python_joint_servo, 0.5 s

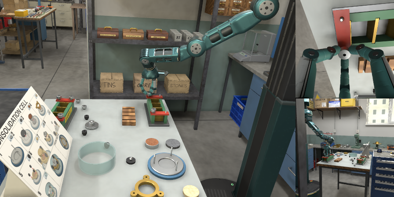R joints 10 46 34 -38 -93 -71, 563 -151 936, 0 1 -100, 44 90 1, 20, tips 0 -19 151, 16 9 152, -16 9 152. Torso joints 824. Base. Camera 569 1231 1538, 0 -91 -42, -100 -3 7
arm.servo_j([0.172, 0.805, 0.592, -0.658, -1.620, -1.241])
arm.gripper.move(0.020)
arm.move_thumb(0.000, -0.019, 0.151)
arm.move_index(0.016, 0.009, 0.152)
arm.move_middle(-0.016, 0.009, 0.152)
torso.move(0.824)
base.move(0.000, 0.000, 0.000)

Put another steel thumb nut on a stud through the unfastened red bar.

arm.servo_j([0.172, 0.865, 0.463, -0.640, -1.626, -1.126])
arm.gripper.move(0.026)
arm.move_thumb(0.000, -0.023, 0.151)
arm.move_index(0.019, 0.011, 0.151)
arm.move_middle(-0.019, 0.011, 0.152)
